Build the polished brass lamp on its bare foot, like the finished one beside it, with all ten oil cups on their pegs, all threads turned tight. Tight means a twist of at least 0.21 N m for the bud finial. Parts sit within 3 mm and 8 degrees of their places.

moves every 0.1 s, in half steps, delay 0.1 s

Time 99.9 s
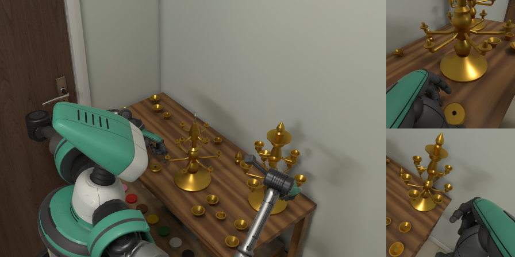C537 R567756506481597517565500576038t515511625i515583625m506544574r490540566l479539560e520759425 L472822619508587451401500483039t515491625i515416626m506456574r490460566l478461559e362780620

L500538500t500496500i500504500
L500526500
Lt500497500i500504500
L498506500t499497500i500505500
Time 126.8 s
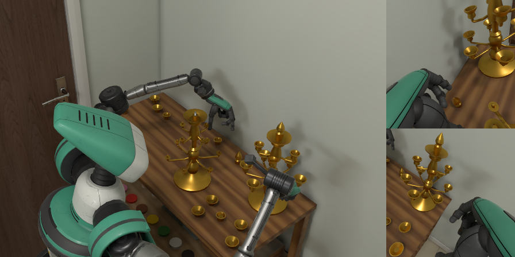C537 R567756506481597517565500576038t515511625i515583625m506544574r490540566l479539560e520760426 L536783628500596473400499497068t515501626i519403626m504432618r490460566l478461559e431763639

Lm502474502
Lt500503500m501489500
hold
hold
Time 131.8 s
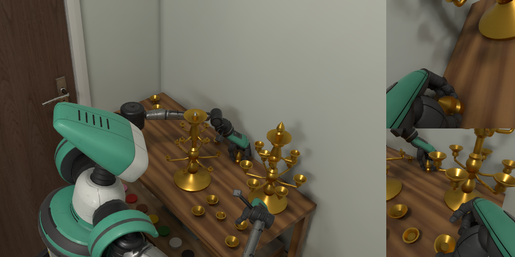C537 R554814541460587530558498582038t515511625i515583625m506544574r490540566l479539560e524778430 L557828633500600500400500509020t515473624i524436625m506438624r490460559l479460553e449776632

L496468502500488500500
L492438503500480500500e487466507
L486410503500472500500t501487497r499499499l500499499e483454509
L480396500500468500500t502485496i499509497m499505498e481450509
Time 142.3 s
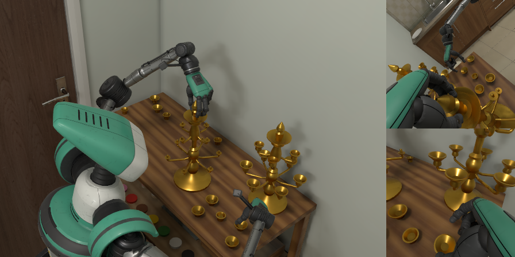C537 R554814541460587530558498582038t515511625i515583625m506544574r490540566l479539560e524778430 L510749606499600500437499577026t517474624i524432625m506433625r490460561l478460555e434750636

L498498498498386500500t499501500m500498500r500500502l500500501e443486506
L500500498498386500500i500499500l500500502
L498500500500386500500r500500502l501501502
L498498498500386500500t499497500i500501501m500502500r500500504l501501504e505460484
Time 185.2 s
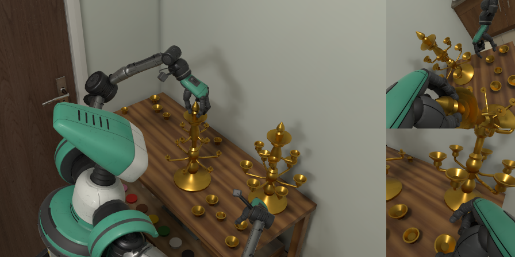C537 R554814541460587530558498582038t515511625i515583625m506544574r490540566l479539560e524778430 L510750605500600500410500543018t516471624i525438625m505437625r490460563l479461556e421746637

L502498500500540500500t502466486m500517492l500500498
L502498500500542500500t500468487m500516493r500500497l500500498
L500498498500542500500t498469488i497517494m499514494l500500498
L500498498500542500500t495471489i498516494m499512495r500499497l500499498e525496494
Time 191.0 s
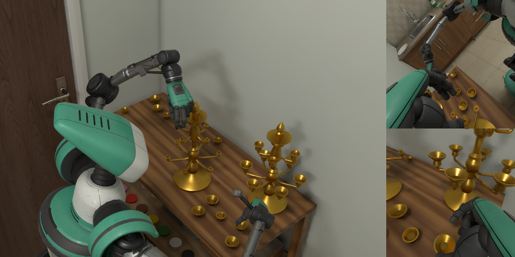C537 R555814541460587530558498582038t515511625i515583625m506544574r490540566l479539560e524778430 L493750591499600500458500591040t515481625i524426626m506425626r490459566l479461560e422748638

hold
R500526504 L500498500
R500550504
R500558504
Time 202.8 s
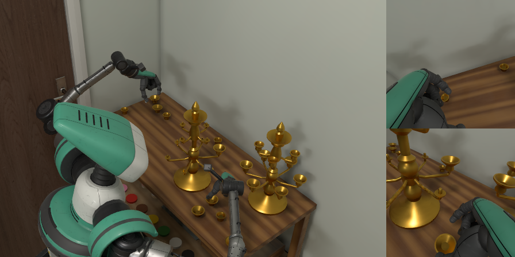C537 R529814571457587525546498589038t515510624i515583626m506543574r490540566l478538559e533780453 L466778672524596483439501421038t515490624i515417625m506456574r490460566l479461560e373774629

L496524556498460496500
L496526554498462496500
L496526554498462494500
L496526554498462494500
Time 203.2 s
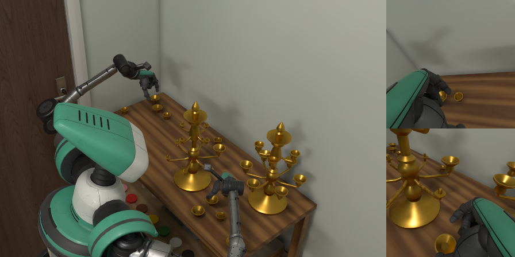C537 R529814571457587525546498589038t515510624i515583626m506543574r490540566l478538559e533781453 L466783684531594489463501407038t515490624i515417625m506456574r490460566l479461560e373774629

L496526554498462494500
L496528554500460496500
L498528554500460496500
L498528554500462494500
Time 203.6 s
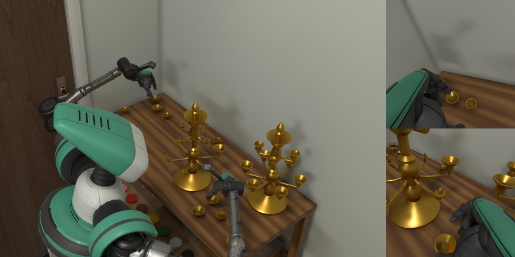C537 R529814571457587525546498589038t515510624i515583626m506543574r490540566l478538559e533781453 L465789696536593497490501401038t515490624i515417625m506456574r490460566l479461560e375773631

L496528554500462494500
L496528554500462494500
L498528554502462494500
L498528554502460496500
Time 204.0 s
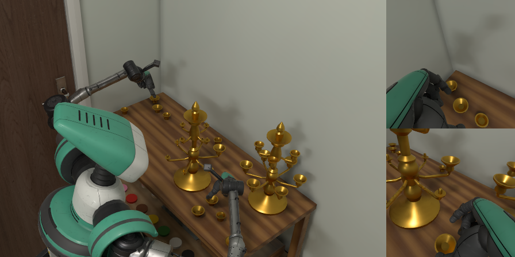C537 R529814571457587525546498589038t515510624i515583626m506543574r490540566l478538559e533781453 L464795708540591507517501401038t515490624i515417625m506456574r490460566l479461560e379771633

L498528554502460496500
L498530554502462494500
L498530554502462494500
L498528550504464496500
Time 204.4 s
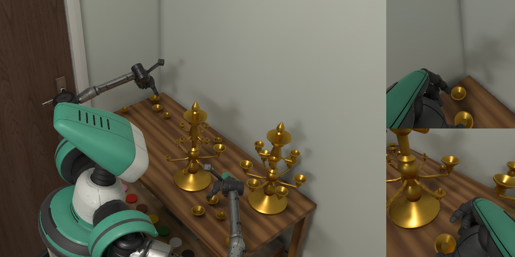C537 R529814571457587525546498589038t515510624i515583626m506543574r490540566l478538559e533781453 L464801719539590520543501410038t515490624i515417625m506456574r490460566l479461560e386770636

L499518532502476498500
hold
hold
R498498500 L498498498502500500500
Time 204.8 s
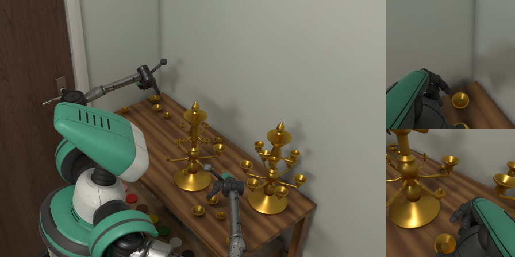C537 R529814571457587525546498589038t515510624i515583626m506543574r490540566l478538559e533781453 L464804725537589526556501417038t515490624i515417625m506456574r490460566l479461560e393770639

hold
hold
L500512520500486498500
R500500500 L501526542502470496500e549490514
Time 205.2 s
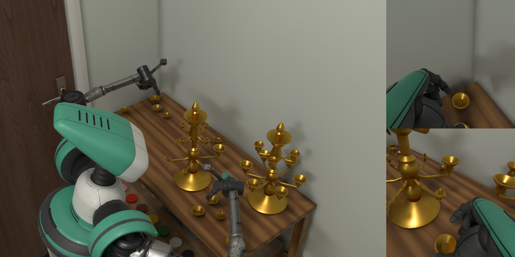C537 R529814571457587525546498589038t515510624i515583626m506543574r490540566l478538559e533781453 L464804726537589527556502417038t515490624i515417625m506456574r490460566l479461560e392770639

L500536554502462496500
L498532554504462496500
R500502498 L495532544504466498500
L495526534504472498500
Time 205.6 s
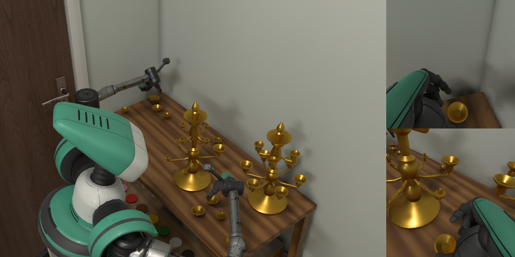C537 R529814572457587525546498589038t515510624i515583626m506543574r490540566l478538559e533780453 L463811737531587537575501434038t515490624i515417625m506456574r490460566l479461560e404768641

L496516520502482498500
hold
hold
hold
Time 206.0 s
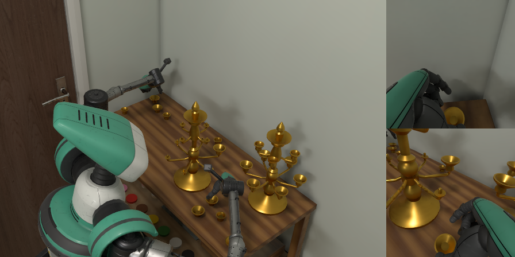C537 R529814571457587525546498589038t515510624i515583626m506543574r490540566l478538559e533780453 L463814740528586542582501443038t515490624i515417625m506456574r490460566l479461560e413769642

hold
L498522494
L499546488
L499554488
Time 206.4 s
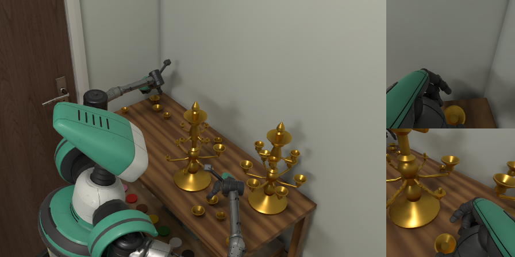C537 R529814571457587525546498589038t515510624i515583626m506543574r490540566l478538559e533780453 L462817740528586542582501443038t515490624i515417625m506456574r490460566l479461560e412770642

L498546494t500496500i500503500
R500498500 L498530498t500494500i500505500
L500514500i500505500
Lt500496500i500505500
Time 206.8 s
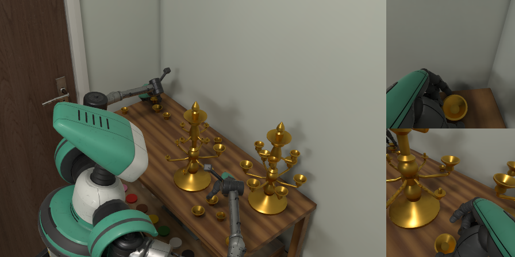C537 R529814571457587525546498589038t515510624i515583626m506543574r490540566l478538559e533780453 L462825738528586542582501443032t515485624i515421625m506456574r490460566l479461560e412772642

Lt500497500i500505500
Lt500497500i500501500
Lt501499500i501502500
Lt501495499i501506499m500500498r500500498l500500498
Lt501493499i501508499m500500497r500500497
Lt501492499i501508499m500500497r500500497l501500497
Lm500500497r500500497
L500496498500502502500m500500497r500500497l501499498
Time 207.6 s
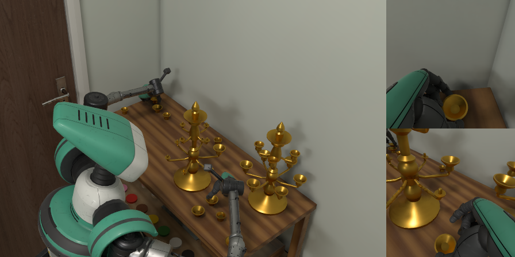C537 R529814571457587525546498589038t515510624i515583626m506543574r490540566l478538559e533780453 L462825739528587542582501443027t515483624i515424625m506456571r490460563l479461557e412772642

L512482495500508500500i500508499m500500497r500500497l500500498
L527464490500518500500m500500497r500500497l500500498
L540444479500528500500
L549434468500534500500t501492499m500500497r500499498l500499498
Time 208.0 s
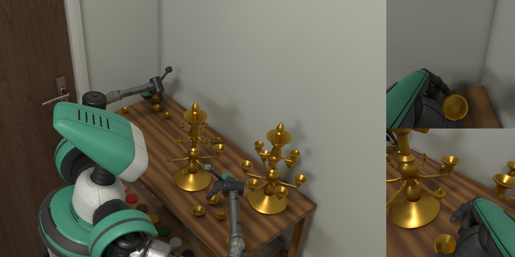C537 R529814571457587525546498589038t515510624i515583626m506543574r490540566l478538559e533780453 L466821737531587539577502436027t515483624i515425625m506456567r490460560l479460554e411772642

L554434458500538498500
L554438450500538498500
L551446444500540500500m500499498r500499499l500499499
L549450440500540500500
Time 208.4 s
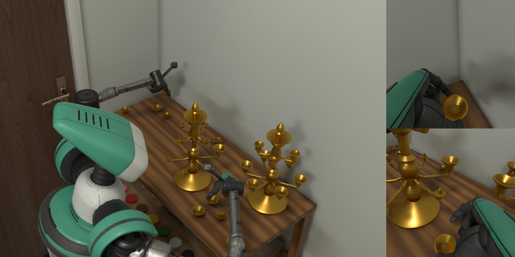C537 R529814571457587525546498589038t515510624i515583626m506543574r490540566l478538559e533780453 L478808728541587529557501418027t515483624i515425625m506456565r490459558l479459553e404769641

L545456435500540498500
L544458431500538498500t500492499r499499499
L542464429500538500500
L540468427500540500500
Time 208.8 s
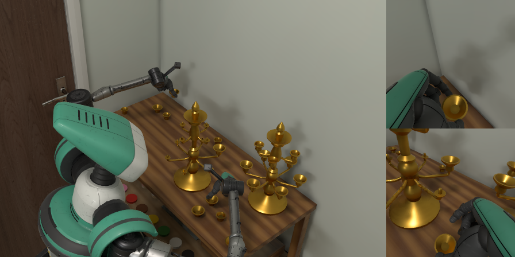C537 R529814571457587525546498589038t515510624i515583626m506543574r490540566l478538559e533780453 L487799713547586517532501405028t515483624i515425625m506455563r490458557l478459552e398768640

L538472425498540498500
L536474425498538498500
L534476424500538500500
L532480424500540500500
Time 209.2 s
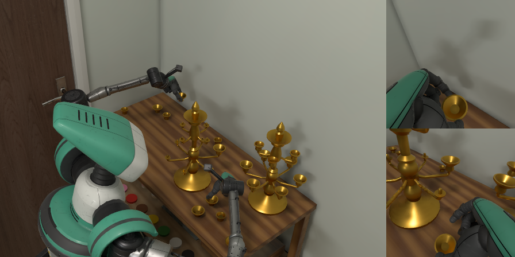C537 R529814571457587525546498589038t515510624i515583626m506543574r490540566l478538559e533780453 L495794698551586503505501400028t514483624i515425625m506455563r490458557l478459552e394768639

L532482424498540500500
L532484424498540500500
L530486424500538500500
L530488424500538500500
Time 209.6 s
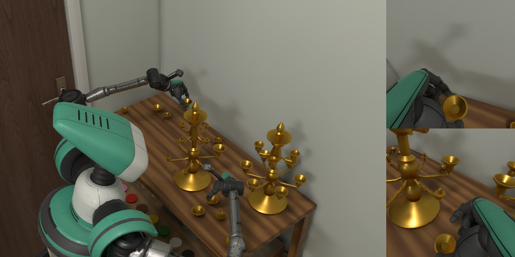C537 R529814571457587525546498589038t515510624i515583626m506543574r490540566l478538559e533780453 L502791681549586489477501403028t514483624i515425625m506455563r490458557l478459552e392768638

L530490424498540500500
L530490424498540500500
L530490424500538498500
L530492426500538500500e510492503
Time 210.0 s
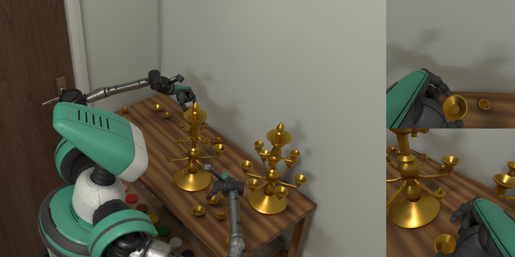C537 R529814571457587525546498589038t515510624i515583626m506543574r490540566l478538559e533780453 L508789665544586476451500413028t514483624i515425625m506455563r490458557l478459552e392768639

Re500494500 L530494426498540500500e516490503
L530496428498540500500e519492508
L532502428500538500500e525496508
L535502433500538500500e530494506
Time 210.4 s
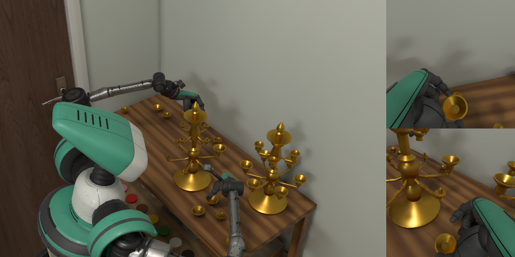C537 R529814571457587525546498589038t515510624i515583626m506543574r490540566l478538559e533780453 L514788649536586464429500429028t514483624i515425625m506455563r490458557l478459552e395767639

L531502440500532500500e528492506
L522502456498524500500
L510500475498514500500
hold
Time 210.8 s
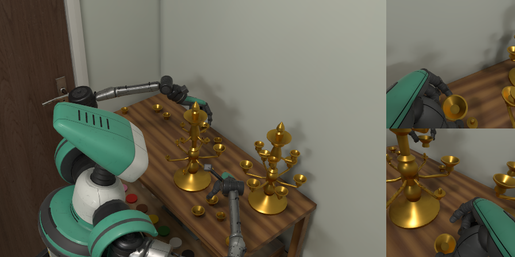C537 R529814571457587525546498589038t515510624i515583626m506543574r490540566l478538559e533780453 L519789638527586457416499446028t514483624i515425625m506455563r490458557l478459552e401765641

hold
hold
L497500490500500498500
L496502480
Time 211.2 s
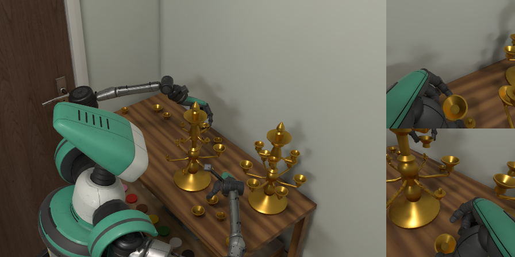C537 R529814571457587525546498589038t515510624i515583626m506543574r490540566l478538559e533780453 L519789638527586457415499447028t514483624i515425625m506455563r490458557l478459552e402765641

L494502473
L494502473
L494504473498500500500
L496506478
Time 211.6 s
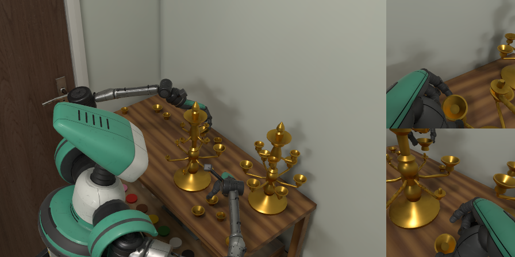C537 R529814571457587525546498589038t515510624i515583626m506543574r490540566l478538559e533780453 L518790632528586457415500447028t514483624i515425625m506455563r490458557l478459552e400766640

L497506488
L498506496
L500506500
L500506500
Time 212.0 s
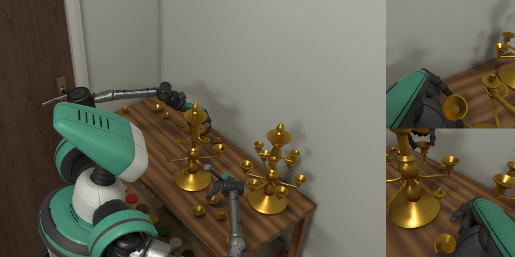C537 R529814571457587525546498589038t515510624i515583626m506543574r490540566l478538559e533780453 L518791630528585456415500447028t514483624i515425625m506455563r490458557l478459552e399766640

hold
hold
hold
R500524500 L498500500
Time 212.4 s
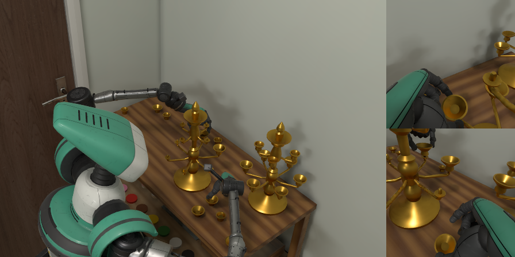C537 R529814571457587525546498589038t515510624i515583626m506543574r490540566l478538559e533780453 L518792630528585456415500447028t514483624i515425625m506455563r490458557l478459552e399766640

R500550502 L500504500
R500560502 L500510500
R500548502t499503500i500498500 L500510500t501494499i501506499
R500530500t499505500i500495500 Lt500498500i500502500
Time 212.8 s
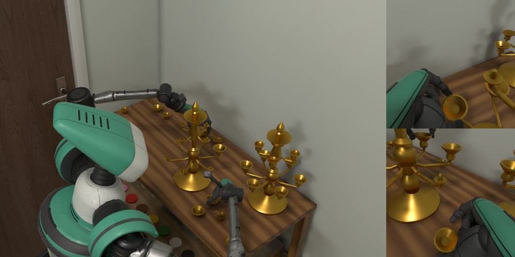C537 R530823572457587524546498589038t515510624i515583626m506543574r490540566l478538559e533783453 L518794630528585456415500447028t514483624i515425625m506455563r490458557l478459552e399767640

R500514500 L498500500500498498500t500501500i500499500
Rt500504500i500495500 Lt500501500i500499500
Rt500504500i500495500 L500500498500500500500t500502500i500498500
Ri500495500 Lt500502500i500498500
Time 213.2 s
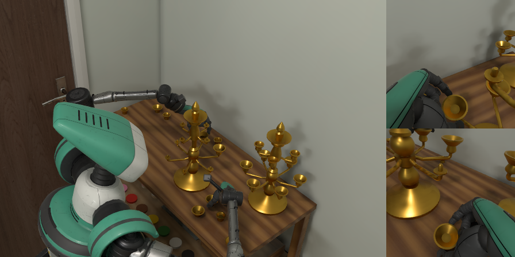C537 R530826572457587525546498589030t515515624i515577626m506543574r490540566l478538559e532785453 L517794630529585456416501446030t514484624i515423625m506455563r490458557l478459552e398767640

Rt501500500i500498500 L500498500t500505500i500495500m500500502r500501501l500501501
Rt501505499i501495499m500500499r500500499 Li500495500m500501505r500502503l501502503
Rt501508499i501492499m500500497r500500497l501501498 Lm500500506r500502506l501502503
Rl501501497 Lt501501500m500500506l501502503
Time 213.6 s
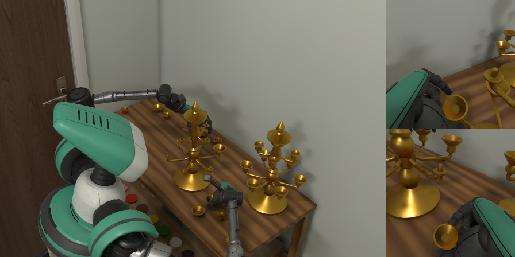C537 R530826572457587524546498589028t515516624i515575625m506543573r490540566l478539559e532785453 L518794630528585456416500446037t514489624i514418625m506456567r490459559l478460554e399767640

Rt500509499i500491499m500500497r500500497 Lm500500505r500500504l500500504
R498496500500502502500m500500497r500500497l501500498 L498500502m500501504r500499503
R496480500500506500500i501492499m500500497r500500497l500500498 L489498513502498500500r500500502l500500503
R492458497500508500500m500500497r500500497l500500498 L478494530504494502500r500500502
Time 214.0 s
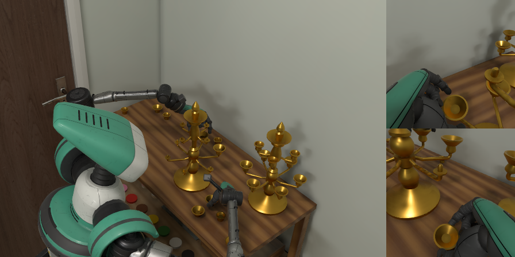C537 R529826572456586525547499588028t514516624i515575626m506543569r490540562l479539556e532785453 L517794630528585456416500446037t515489624i514417625m506456573r490459564l478461558e399767640

R485432493500510500500 L462488551504488502500m500500501
R481414490500512500500m500500497r500501497l500501498 L450486568506486502500
R477404488 L441488582506486504500
R479400488500504498500e503456492 L441490590506486504500
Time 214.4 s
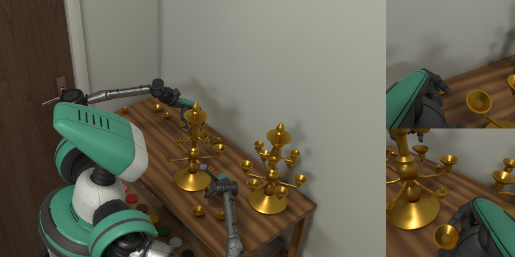C537 R527811571459587528554498584028t514517624i515575626m506544566r490541558l478540553e533780452 L509792642530587462420501440037t515489624i514417625m506457574r490460566l478461560e393768639

R486402497500500498500t501509499m500501498r500501499l500501499e506456504 L443494592506486506500
R495406508500496500500e507460519 L445496592507488507500
R512426529500494502500 L448504594507490507500
R526444548502492500500 L452508596508492505500
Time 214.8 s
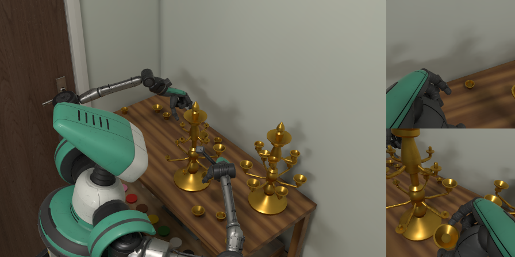C537 R525792571459587528553498585028t514517624i515575626m506544563r490542557l478541552e534772453 L498791661530590468426500433037t515489624i514417625m506456574r490460566l478461560e387769637

R535476565500492500500 L458524597508494505500
R538496573500492500500 L462532597508494505500
R527510562500492500500 L462536595506496506500
R515516541 L460536593506498506500
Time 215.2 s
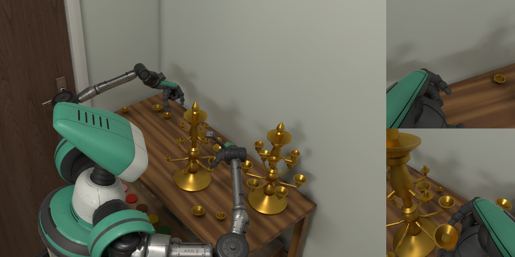C537 R532788584457587526548498588028t514517624i515575626m506544563r490542557l478541552e536770467 L489796682528592474429501430037t515489624i514417625m506456574r490460566l478461560e386769636

R507510519502498498500 L455536589507502507500
R502504506 L451534588508502505500
L449534586508504505500
L449536586508506505500
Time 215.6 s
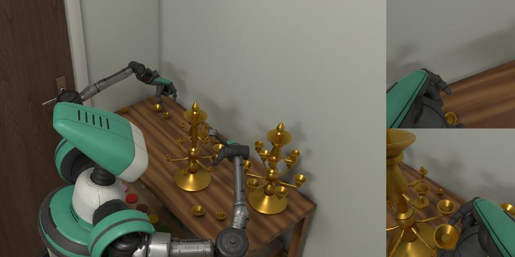C537 R533789588457587525546497588028t514517624i515575626m506544563r490542557l478541552e536771472 L480804701524594477428501431037t515489624i514417625m506456574r490460566l478461560e389769638

L451538582507508507500
L454536577508506505500e549494514
L463530559506506504500e547494510
L475520542506504502500
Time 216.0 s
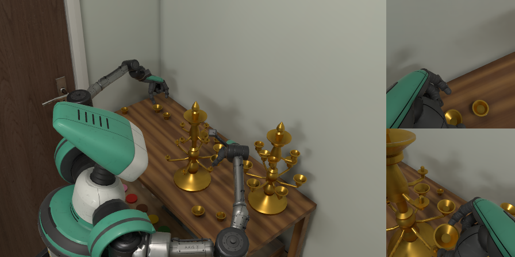C537 R533790588457587525547497588028t514517624i515575626m506544563r490542557l478541552e535771472 L470811717519596480424501434037t515489624i514417625m506456574r490460566l478461560e398769640

Rt502509499r499501499 L486514521
hold
hold
R498498498
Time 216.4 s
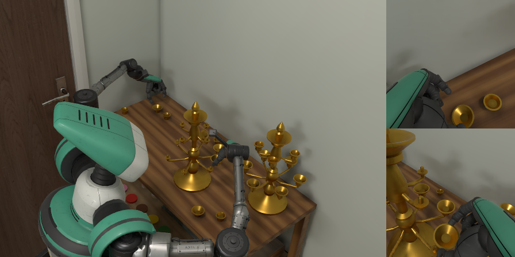C537 R533790588457587526547497588028t515517624i515575626m506544563r490542557l478541552e536771472 L468814721518597481423502436037t515489624i514417625m506456574r490460566l478461560e403769641

hold
hold
R490502495
R481504492
R475506490
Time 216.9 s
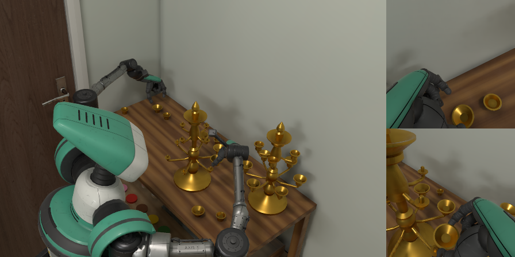C537 R532790588457587526547497588028t515517624i515575626m506544563r489542556l478541552e536771472 L468814721518597481424502436037t515489624i514417625m506456574r490460566l478461560e403769641

R477506490e501498486
R485508493e501498490
R494508498e500500494
R500506500
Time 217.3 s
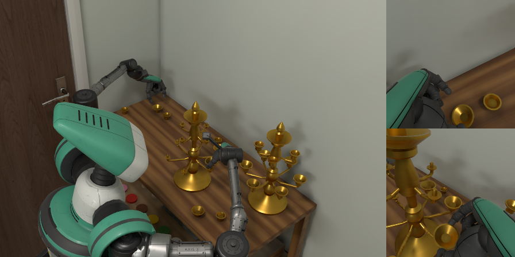C537 R528791586457587526547497588028t515517624i515575626m506544563r489542556l478541552e536771469 L468814721518597481424502436037t515489624i514417625m506456574r490460566l478461560e403769641

R500504500
R500502500
hold
hold
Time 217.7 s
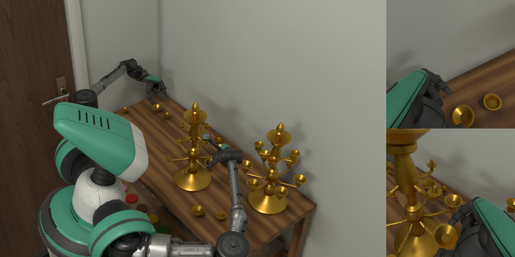C537 R528793586457587526547497588028t515517624i515575626m506544563r489542556l478541552e536772469 L468814721518597481424502436037t515489624i514417625m506456574r490460566l478461560e403769641

hold
R500502500 L498522496500502500500
R500504500 L497546492
R500508500 L497556492
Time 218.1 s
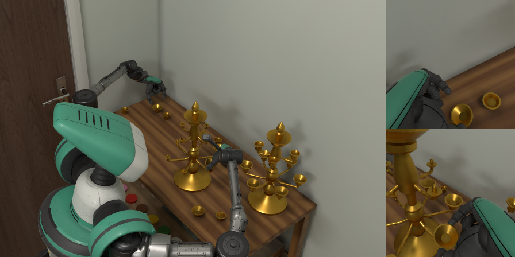C537 R528793586457587526547497588028t515517624i515575626m506544563r489542556l478541552e536772469 L467817721518597481423502436037t515489624i514417625m506456574r490460566l478461560e403769641

R498510500t500506499i500494499 L498546496t500497500i501503500
R500506498t500502500i500498500 L498528498t500495500i501505500
Rt500499500i500501500 L500512500t500495500i500505500
R500500498t500498500i500501500 L500504500t500496500i500505500
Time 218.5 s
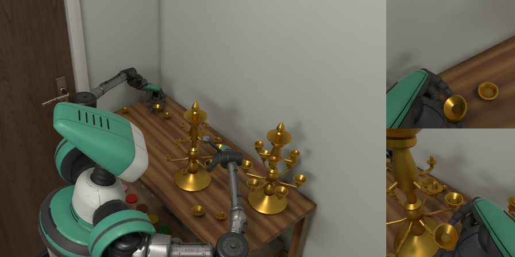C537 R528795586457587526547497588029t515516624i515576626m506544563r489542556l478541552e536773469 L467825720518597481423502436032t515486624i515421625m506456574r490460566l478461560e402772641

Rt500498500i500502500 Lt500496500i500505500
Rt500497500i500502500 Li500505500
Rt500495500i500506500m500500502r500499501l500499501 Lt500499500i500502500
Rt500496500i500506500m500499506r500499504l501498503 Lt500494499i500506499m500500498r500500498l501499498
